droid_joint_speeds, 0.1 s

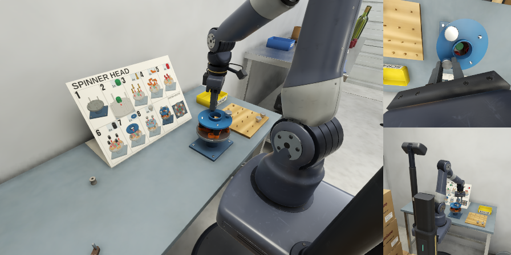R joints 19 17 109 0 54 136, 375 -109 960, 0 0 -100, -41 91 0, 24. Torso joints 492. Base. Camera 43 424 1314, 51 -62 -60, -76 -65 3

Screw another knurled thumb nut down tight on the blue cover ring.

[0.01, 0.03, -0.04, 0.03, 0.06, 1.70, 1.00, 0.000, 0.000, 0.000, 0.00]
